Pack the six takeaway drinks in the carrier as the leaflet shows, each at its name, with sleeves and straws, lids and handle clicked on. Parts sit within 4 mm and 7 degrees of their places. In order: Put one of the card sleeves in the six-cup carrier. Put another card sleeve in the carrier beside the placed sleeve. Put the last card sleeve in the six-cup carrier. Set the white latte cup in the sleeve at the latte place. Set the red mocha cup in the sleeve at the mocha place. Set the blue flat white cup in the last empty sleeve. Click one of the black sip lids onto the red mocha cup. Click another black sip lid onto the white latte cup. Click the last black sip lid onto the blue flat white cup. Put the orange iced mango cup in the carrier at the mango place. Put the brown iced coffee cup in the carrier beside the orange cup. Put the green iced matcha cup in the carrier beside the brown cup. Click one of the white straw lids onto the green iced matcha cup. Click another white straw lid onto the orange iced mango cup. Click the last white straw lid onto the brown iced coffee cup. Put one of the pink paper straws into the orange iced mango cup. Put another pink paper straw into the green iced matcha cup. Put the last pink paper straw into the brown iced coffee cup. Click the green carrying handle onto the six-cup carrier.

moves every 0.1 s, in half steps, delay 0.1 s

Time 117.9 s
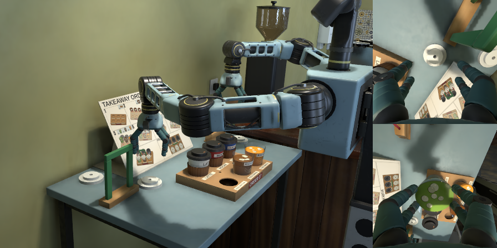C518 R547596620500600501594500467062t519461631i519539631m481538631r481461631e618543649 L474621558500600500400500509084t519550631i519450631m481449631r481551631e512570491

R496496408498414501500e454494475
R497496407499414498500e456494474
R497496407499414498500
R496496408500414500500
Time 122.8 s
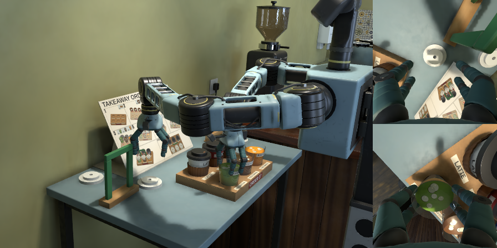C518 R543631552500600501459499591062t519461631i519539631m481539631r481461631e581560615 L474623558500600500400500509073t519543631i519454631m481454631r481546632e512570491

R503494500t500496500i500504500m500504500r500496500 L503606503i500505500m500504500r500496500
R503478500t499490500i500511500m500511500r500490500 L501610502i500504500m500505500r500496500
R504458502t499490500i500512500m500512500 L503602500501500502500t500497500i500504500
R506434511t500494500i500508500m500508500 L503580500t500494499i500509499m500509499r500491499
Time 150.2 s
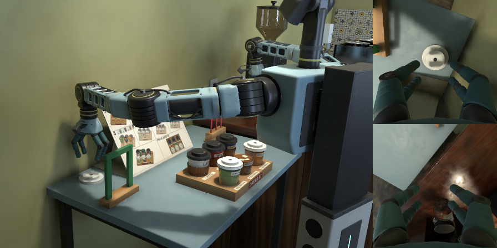C518 R590597700517598503483500599056t518464631i519536631m481536631r481464631e634549644 L422632564500600500405500530056t519536631i519464631m481464631r481536631e477572510

L504578498
L504556498
L504532498
hold
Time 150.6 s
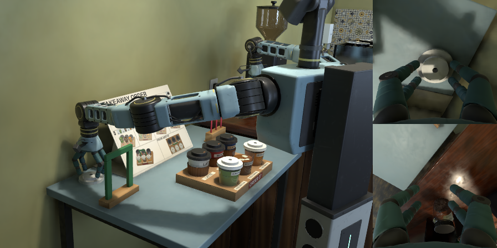C518 R589597700517598503483500599056t518464631i519536631m481536631r481464631e634549644 L422646564501600500405501531056t519536631i519464631m481464631r481536631e478577513

hold
Lt499500500
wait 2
Lt500489500i500511500r500489500
Lt500497500i500505500m500505500r500495500
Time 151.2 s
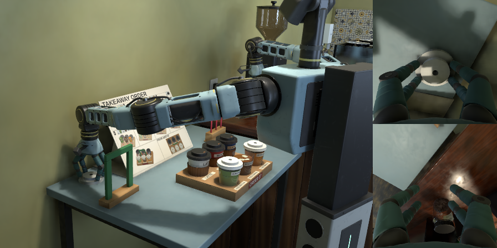C518 R590597700517598503483500599056t518464631i519536631m481536631r481464631e634549644 L422648564500600500405500531056t518536631i519464631m481464631r481536631e478578514

Lt500494500i500510499m500511499r500490499
Lt500496499i500509498m500512498r500492498
Lt500494499i500509498m500511498r500491498
Lt500494499i500509499m500507499r500492499
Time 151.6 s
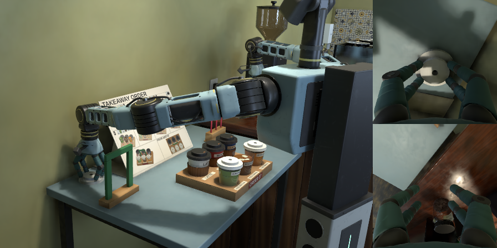C518 R590597700517598503483500599056t518464631i519536631m481536631r481464631e634549644 L422648564500600500405500531044t518530631i519470631m481471631r481529631e478578514

Li500508499r500492499
hold
L503488499
L503466499
L504428498
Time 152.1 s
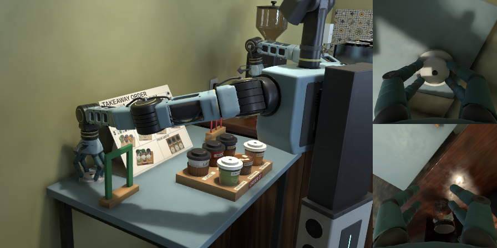C518 R590597700517598503483500599056t518464631i519536631m481536631r481464631e634549644 L422648564500600500405500531042t518529631i519471631m481471631r481529631e478578514

L507388497
L514360499
L522344499
L538344499500500500500
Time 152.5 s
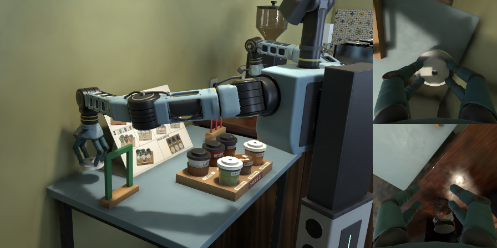C518 R590597700517598503483500599056t518464631i519536631m481536631r481464631e634549644 L423631564500600500405500531042t518529631i519471631m481471631r481529631e477573510

L554350500
L579376501
L603414504
L625454505
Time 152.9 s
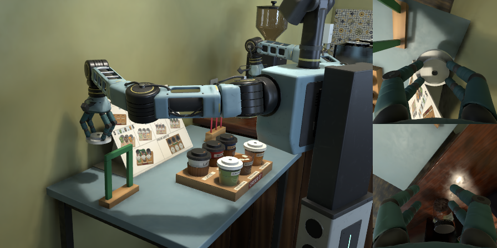C518 R590597700517598503484500599056t518464631i519536631m481536631r481464631e634549644 L431608565499600501405499531042t518529631i519471631m481471631r481529631e476566503

L646488506
L657506506
L664516508
L666518507
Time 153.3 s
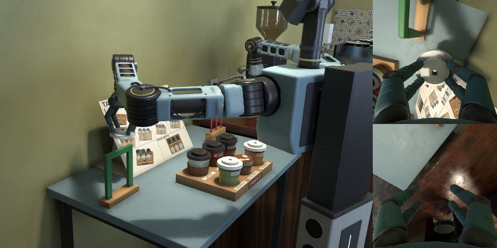C518 R590597700517598503484500599056t518464631i519536631m481536631r481464631e634549644 L453606566498600500405498531042t518529631i519471631m481471631r481529631e476565495

L668518508
L668518508e499504509
L668518508
L666518507
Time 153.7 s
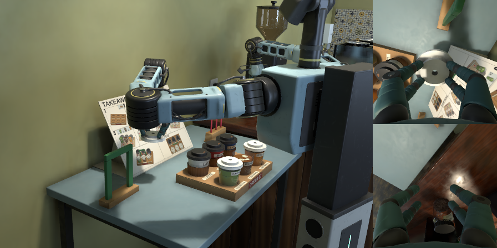C518 R590597700517598503484500599056t518464631i519536631m481536631r481464631e634549644 L480608568498600500405498531042t518529631i519471631m481471631r481529631e477566492

L668520508
L666520507
L668518508
L666518507
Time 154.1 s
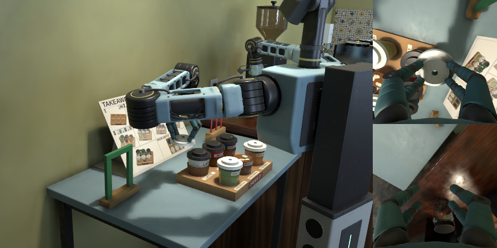C518 R590597700517598503483500599056t518464631i519536631m481536631r481464631e634549644 L506612570499600500405499531042t518529631i519471631m481471631r481529631e476568499

L666518507e511526617
L666518507
L668518508e534510642
L660518506e547502643
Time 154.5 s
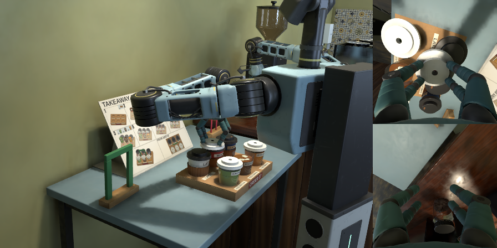C518 R590597700517598503483500599056t518464631i519536631m481536631r481464631e634549644 L532614571499600500405499531042t518529631i519471631m481471631r481529631e477573517

L647518504
L616518502
L579518501
L545516499
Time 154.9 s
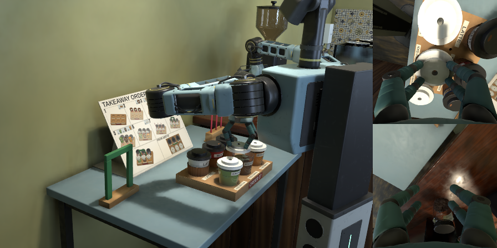C518 R590597701517598503483500599056t518464631i519536631m481536631r481464631e634549644 L554617573499600500405499531042t518529631i519471631m481471631r481529631e485573538

hold
L507506497
hold
hold
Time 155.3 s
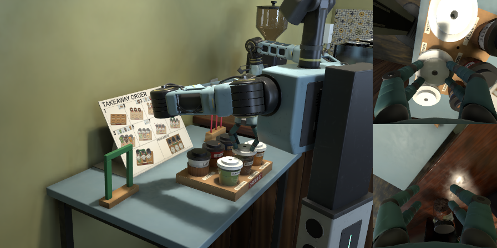C518 R590597700517598503483500599056t518464631i519536631m481536631r481464631e634549644 L558619573500600500405500531042t518529631i519471631m481471631r481529631e489575543

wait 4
L498500496
hold
hold
hold
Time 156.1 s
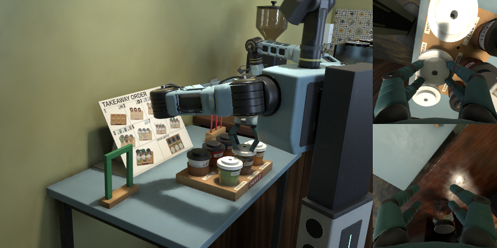C518 R590597700517598503483500599056t518464631i519536631m481536631r481464631e634549644 L557619573500600500405500531042t518529631i519471631m481471631r481529631e488575543

hold
L499500497
L499506497503500499500
L498510496
L499514495
L500514496
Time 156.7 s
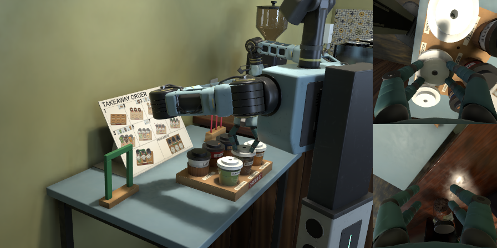C518 R590597700517598503483500599056t518464631i519536631m481536631r481464631e634549644 L557620573500600501405500531042t518529631i519471631m481471631r481529631e488575542

L499514497
L499514497
L499514497
L499518497
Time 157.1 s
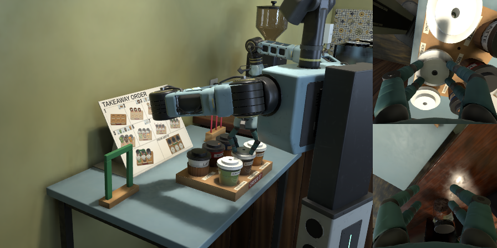C518 R590597700517598503483500599056t518464631i519536631m481536631r481464631e634549644 L557622573500600502405499531042t518529631i519471631m481471631r481529630e488576541

L499522497
L499524497498500499500
L500528496
L498500499498500499500
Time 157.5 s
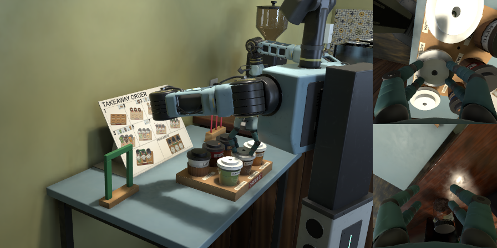C518 R590597700517598503484500599056t518464631i519536631m481536631r481464631e633549644 L557623573499600504405498531042t518529630i519470631m481471631r481528629e488577541

L498498499
hold
hold
L502500497497500498500
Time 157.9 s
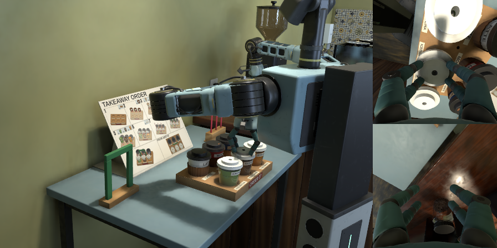C518 R590598701517598502483500599056t518464631i519536631m481536631r481464631e633550644 L557623573499600504405498531042t518529631i519470631m481471631r481528630e488577541

hold
L502500497497500498500
L499496497
L499494497
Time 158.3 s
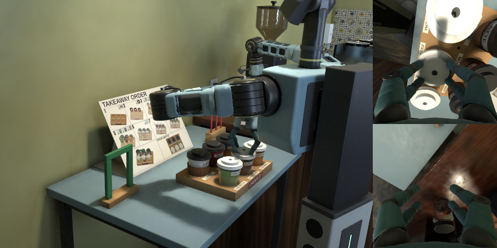C518 R590597700517598503483500599056t518464631i519536631m481536631r481464631e634549644 L557622573499600502405499531042t518529631i519471631m481471631r481528630e488577541

hold
hold
hold
hold
hold
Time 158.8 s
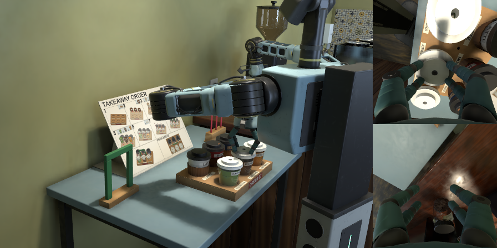C518 R590597700517598503483500599056t518464631i519536631m481536631r481464631e634549644 L557622573500600502405499531042t518529631i519471631m481471631r481528631e488576541

L501504498
L501510498
L501514498
L499516497
L500514496
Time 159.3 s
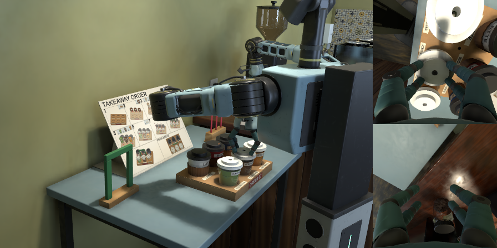C518 R590597700517598503483500599056t518464631i519536631m481536631r481464631e634549644 L557623573500600502405499531042t518529631i519471631m481471631r481528631e488577541

L500516496
L499520495
L499524495
L499530495
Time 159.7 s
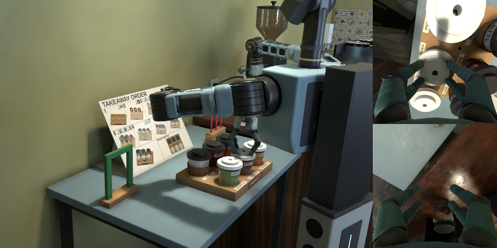C518 R590597700517598503483500599056t518464631i519536631m481536631r481464631e634549644 L557624573500600502405500531042t518529630i519471630m481472631r481529631e488577541

L499534495
L498500496
L498500499
hold
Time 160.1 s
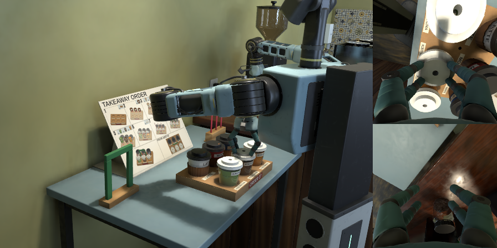C518 R590598700517598503484500599056t518464631i519536631m481536631r481464631e633550644 L557624573500600501405500531042t518530630i519472630m481472630r481529631e488577541

Lm500508499
hold
hold
L499498497
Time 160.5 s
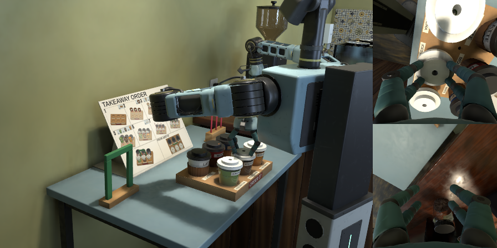C518 R590597700517598503483500599056t518464631i519536631m481536631r481464631e634550644 L557624573500600501405500531042t518529631i519471631m481472631r481529631e488577541

L499494497
L499492497
hold
hold
hold
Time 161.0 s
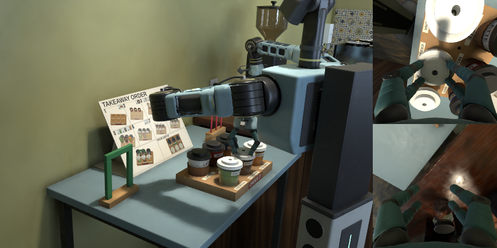C518 R590597700517598503483500599056t518464631i519536631m481536631r481464631e634549644 L557623573500600501405500531042t518529631i519471631m481472631r481529631e488577541

hold
L499500497t500497500i500507499m500506499r500494499
Lt500499500i500502500m500502500r500498500
Lt500501500i500499500m500499500r500501500
L501496498t500503500i500497500m500497500r500503500
L501484498t500505500i500495500m500495500r500505500
